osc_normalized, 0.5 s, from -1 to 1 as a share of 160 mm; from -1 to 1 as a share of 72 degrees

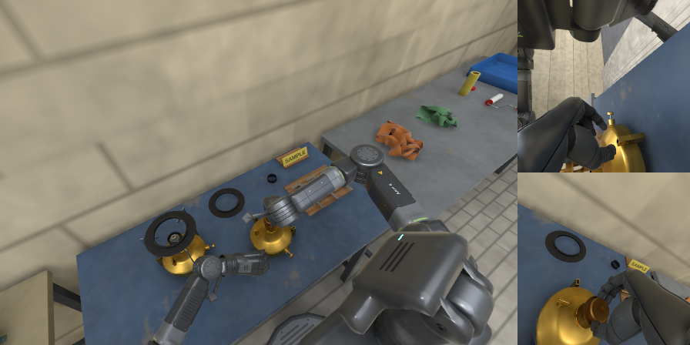R 437 -55 168, 0 0 -100, 93 -37 0, 34, tips 14 21 124, 24 70 125, 6 69 125, -10 43 56, -22 42 51. L 358 46 94, 40 -58 -71, 79 61 -6, 15, tips 15 -26 125, 15 -68 125, 7 -43 74, -10 -40 66, -22 -39 60. Base. Camera 39 205 939, 59 -33 -74, -54 -84 -5

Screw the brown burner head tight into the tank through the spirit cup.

[-0.003, 0.001, 0.006, 0.000, 0.000, 0.000, 0.33, -0.021, -0.081, 0.013, 0.005, 0.044, 0.008, 0.001, 0.043, 0.012, 0.000, 0.000, 0.000, 0.000, 0.000, 0.000, 0.039, -0.045, -0.106, -0.001, 0.000, -0.018, 0.69, 0.000, 0.000, 0.000, 0.000, 0.000, 0.000, 0.000, 0.000, 0.000, 0.000, 0.000, 0.000, 0.000, 0.000, 0.000, 0.000, 0.000, 0.000]
